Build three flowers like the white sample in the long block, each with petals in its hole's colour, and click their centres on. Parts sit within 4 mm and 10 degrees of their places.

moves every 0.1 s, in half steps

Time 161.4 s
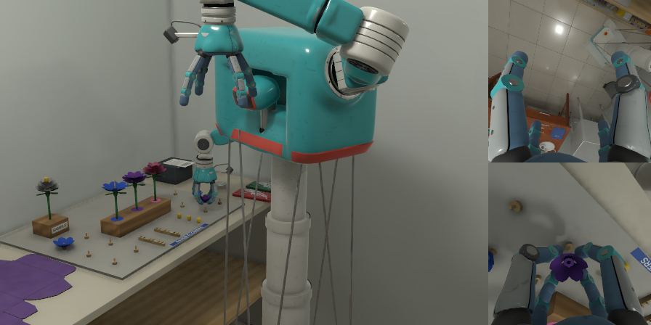C516 R467676749500600500445500417025t500480622i518500621m500518622r481500622e533593745 L490543522500600500443500582126t500573623i573500623m500427623r427500623e556517509

R464416486500478500500t500501500r501500500e488482533
R452412482500472500500t500500501i501500501m500501501r499500501e473484538
R445414476500470498500t500499501i502500501m500502501e458486546
R441418476500468500500r498500501e447488548
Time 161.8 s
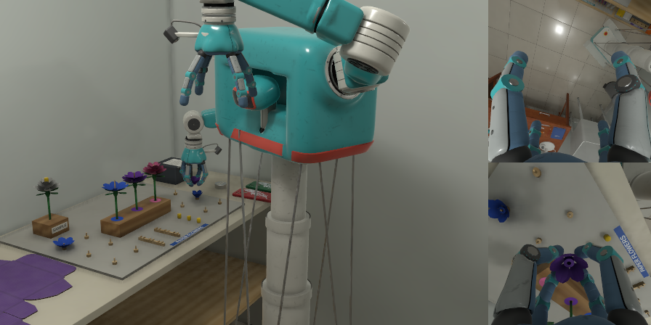C516 R457657745500600500462500408025t500480623i518500622m500518622r482500622e528589754 L490543522500600500443500582126t500573623i573500623m500427623r427500623e556517509

R435424475500466500500m500502500e435494546
R430430472500466500500i502500500
R426438469498466500500r499500500
R420446468498466500500
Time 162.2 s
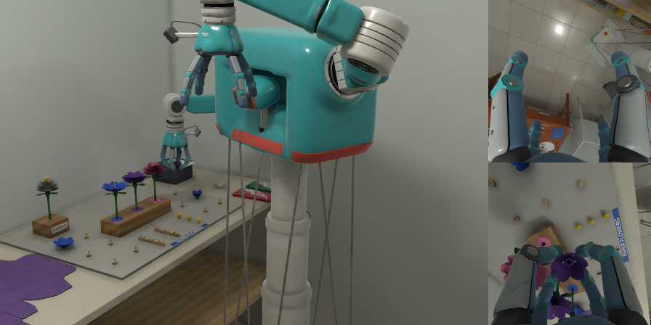C516 R442642739500600500487500401027t500480623i520500622m500520622r481500622e511587763 L490543522500600500443500582126t500573623i573500623m500427623r427500623e556517509

R417454465500466500500r499500500
R413464465500466500500e389506509
R415474465500468500500i500500501m500501501e395508498
R418482468500470500500e404502494
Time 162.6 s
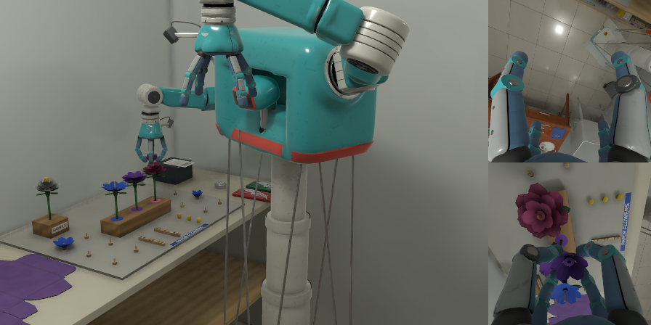C516 R423634732500600500513500401027t500480623i520500622m500520622r480500623e487588766 L490543522500600500443500582126t500573623i573500623m500427623r427500623e556517509

R435488475500476500500e424498493
R456494484500486500500
R479496492500492500500t500499500
R494498497
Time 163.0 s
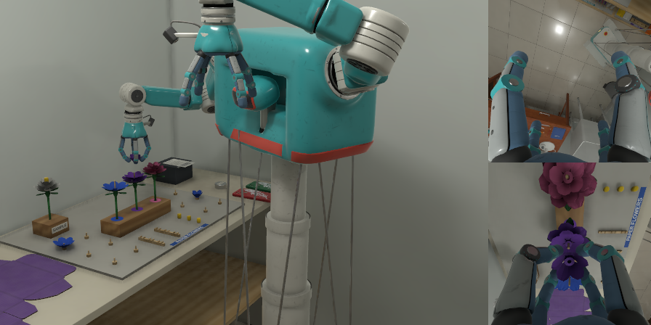C516 R413633728500600500526500403028t500479623i520500623m500521623r480500623e475588765 L490543522500600500443500582126t500573623i573500623m500427623r427500623e556517509

R500498500
Ri502500500m500501500r498500500
hold
hold
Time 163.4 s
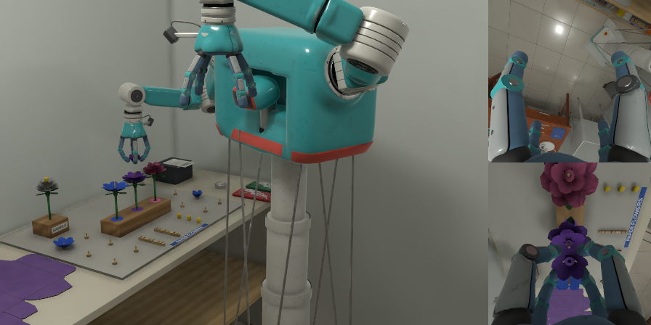C516 R413633728500600500527500404030t500479623i521500623m500521623r479500623e474588765 L490543522500600500443500582126t500573623i573500623m500427623r427500623e556517509

hold
R502498500
R502500500
hold
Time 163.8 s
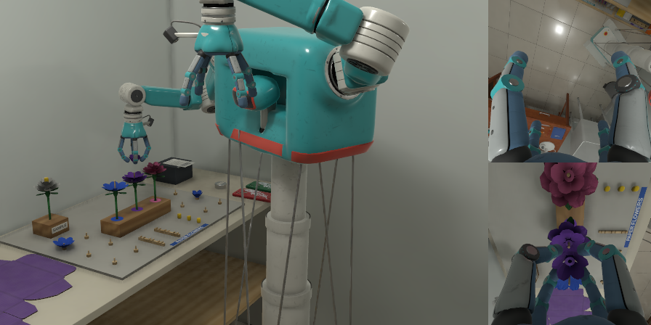C516 R413633728500600500526500404030t500479623i522500623m500522623r478500623e475588765 L490543522500600500443500582126t500573623i573500623m500427623r427500623e556517509

R502498500
hold
hold
R498508500500500498500
R496522497501500496500
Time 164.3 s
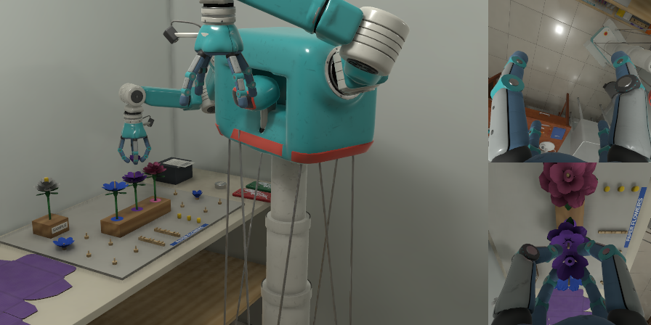C516 R413634728501600501527500404030t500479623i522500623m500522623r478500623e474588765 L490543522500600500443500582126t500573623i573500623m500427623r427500623e556517509

R494530497503500496500
R496532497
R498528500500500498500
R502520500
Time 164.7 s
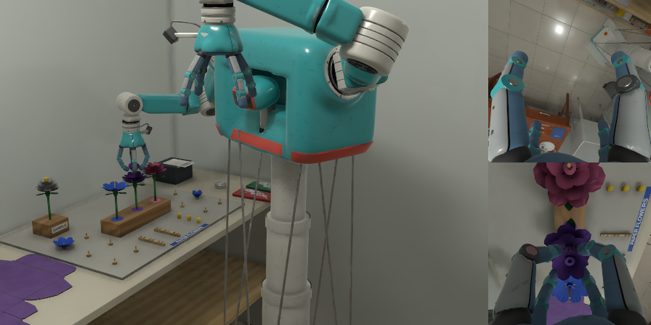C516 R412641727503600502527501404030t500479623i522500623m500522623r478500623e473590763 L490543522500600500443500582126t500573623i573500623m500427623r427500623e556517509

R502514500
R500512500
hold
hold
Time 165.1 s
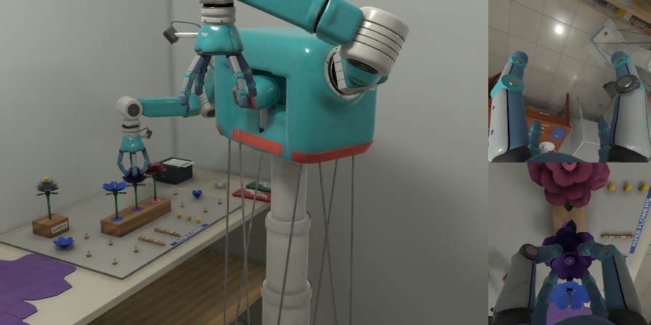C516 R412644727503600502527501404030t500479623i522500623m500522623r478500623e473591762 L490543522500600500443500582126t500573623i573500623m500427623r427500623e556517509

hold
R502496502t500495500i504500500m500505500r496500500
R502494502t500489500i510500500m500511500r489500500
Ri510500500
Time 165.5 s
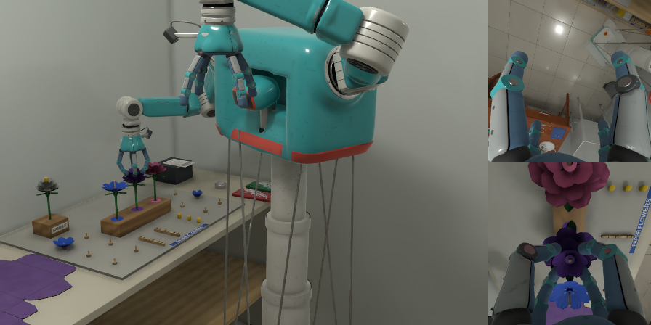C516 R412644727503600502527501404039t500474623i526500623m500526623r474500623e473591762 L490543522500600500443500582126t500573623i573500623m500427623r427500623e556517509

R500496500
R500486500
R504470501r498500501
R516448503
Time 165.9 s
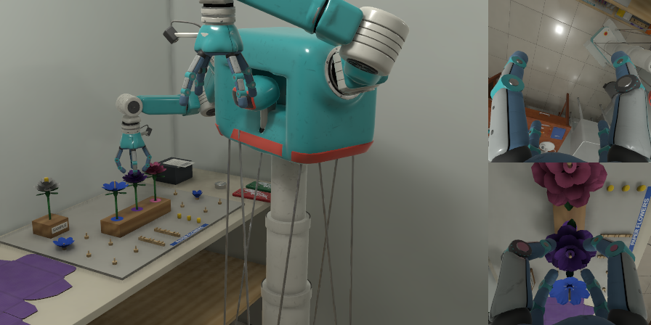C516 R412641727503600502527501404052t500468623i532500623m500533623r467500623e473590763 L490543522500600500443500582126t500573623i573500623m500427623r427500623e556517509

R532436505e513458533
R563458513e546458538
R590492519500500502500
R602520523r501500500
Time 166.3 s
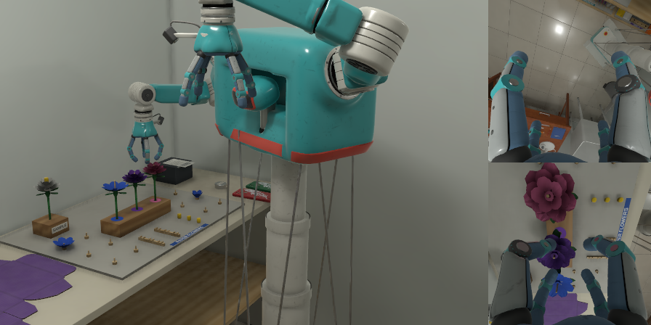C516 R425633730502600502526501404052t500468623i533500623m500533623r467500623e484582770 L490543522500600500443500582126t500573623i573500623m500427623r427500623e556517509

R596538522e611496503
R582558520500500502500e604510485
R564578517e585514478
R545592512e557520475
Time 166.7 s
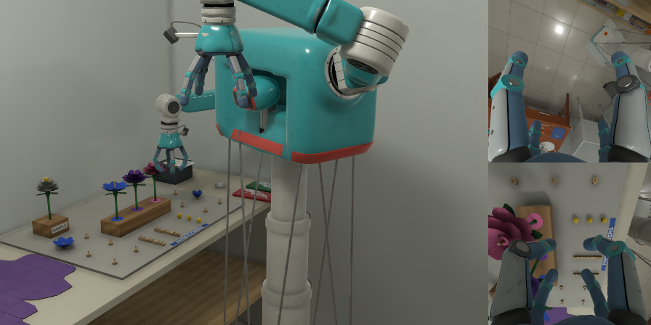C516 R443646734501600501526501403052t500468623i533500623m500533623r467500623e505583768 L490543522500600500443500582126t500573623i573500623m500427623r427500623e556517509

R529598509e533526473
R515596505498498502500e515530474
R506586503e504532476
R502562502e497526481
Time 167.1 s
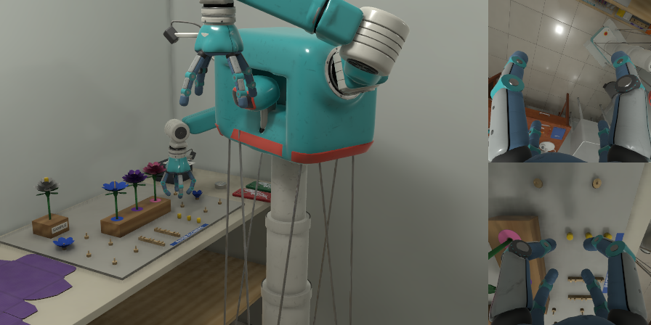C516 R447667735500600500527500404052t500468623i533500623m500533623r467500623e510589762 L490543522500600500443500582126t500573623i573500623m500427623r427500623e556517509

R502538500
R500516500
R500502500
hold
hold
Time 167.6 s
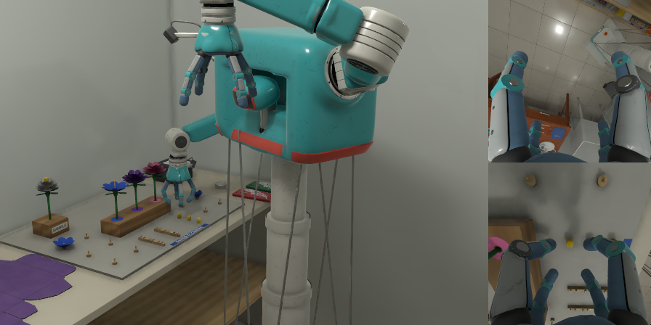C516 R447672735500600500527500404052t500468623i533500623m500533623r467500623e509592761 L490543522500600500443500582126t500573623i573500623m500427623r427500623e556517509

R500510500t500508500i492500500m500492500r509500500
R500526500t500511500i488500500m500488500r513500500
R500538500t500511500i488500500m500488500
R500542500t500503499i495500498m500494498r506500498
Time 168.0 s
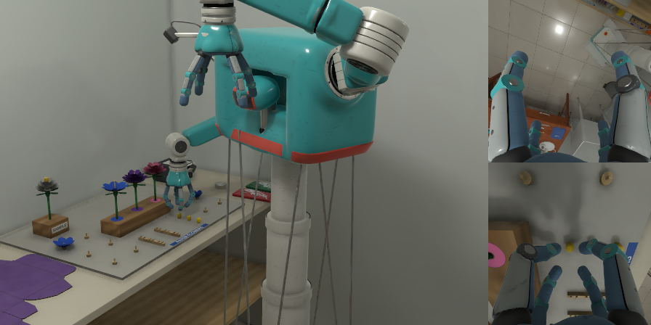C516 R447677735500600500527500404033t500477623i523500623m500524623r477500624e508594759 L490543522500600500443500582126t500573623i573500623m500427623r427500623e556517509

R500536500t500502501i497500500m500497500r503500500
R502526500t500502500i497500499m500497499r504500499
R500512500t500503499i495500499m500495499r505500499
Rt500501500i499500500m500499500r502500500
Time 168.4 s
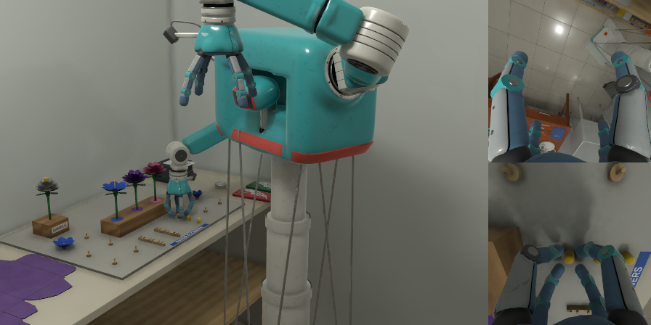C516 R447684734500600500527500404026t500480623i519500622m500519622r482500623e507596757 L490543522500600500443500582126t500573623i573500623m500427623r427500623e556517509

Rt500503499i497500499m500496499r504500499
Rt500501500i499500500m500499500r501500500
Rt500503501i498500501m500498501r502500501
Rt500503501i498500501m500498501r503500501
Rt500504501i497500501m500497501
Rt500505500i496500500m500496500r505500500
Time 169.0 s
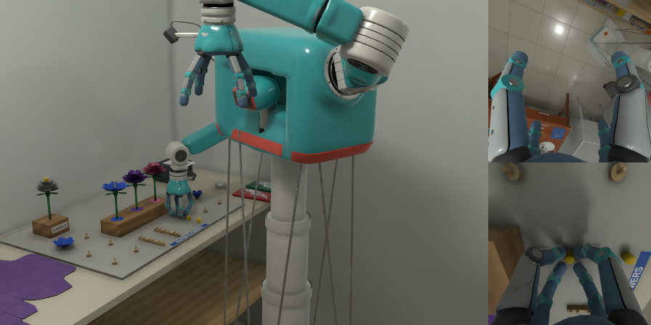C516 R447684734500600500527500404018t500484623i516500623m500516623r486500623e507596757 L490543522500600500443500582126t500573623i573500623m500427623r427500623e556517509

Rt500505500i495500500m500495500r505500500
Rt500505500i495500500m500495500
Rt500502500i497500500m500495500r501500500
Rt500506496i492500495m500492495r509500494
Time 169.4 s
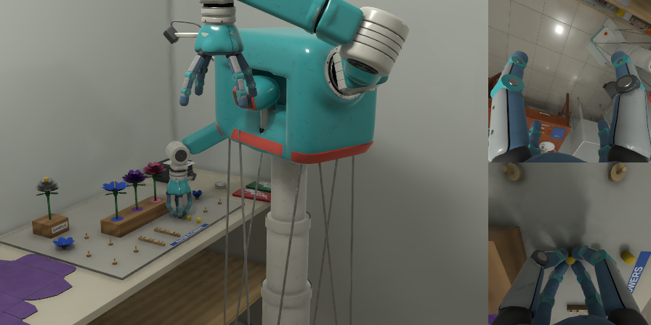C516 R447684734500600500527500404011t500488624i513500624m500512624r488500624e507596757 L490543522500600500443500582126t500573623i573500623m500427623r427500623e556517509

Rt500512493i484500490m500484490r518500489
Rt500516490i479500486m500479485r522500485
R500496500
R500484500
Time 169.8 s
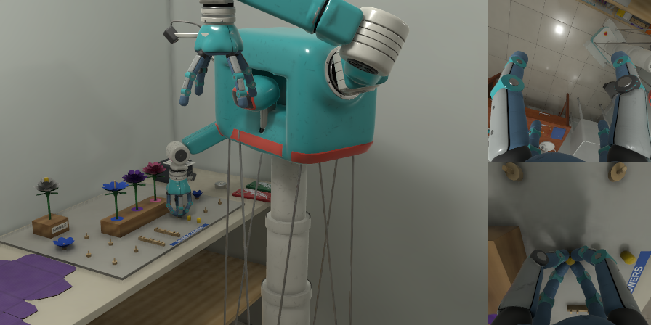C516 R447683734500600500527500404008t500490623i512500622m500511622r490500622e507596757 L490543522500600500443500582126t500573623i573500623m500427623r427500623e556517509

R500466500m500480487
R498438500e512480514
R496414501
R495398503
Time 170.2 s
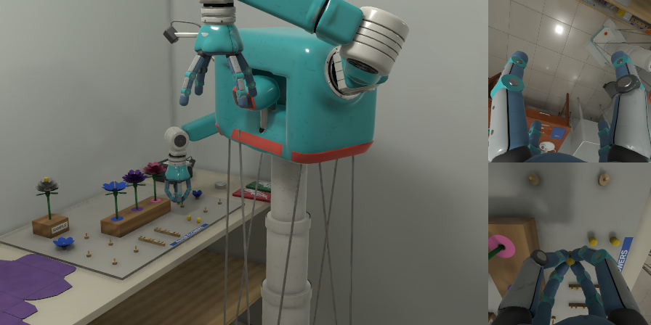C516 R446668735500600500527500404008t500490623i512500622m500511622r490500622e509591761 L490543522500600500443500582126t500573623i573500623m500427623r427500623e556517509

R493392505
R489390506e497460530
R480392511e489464527
R464402522
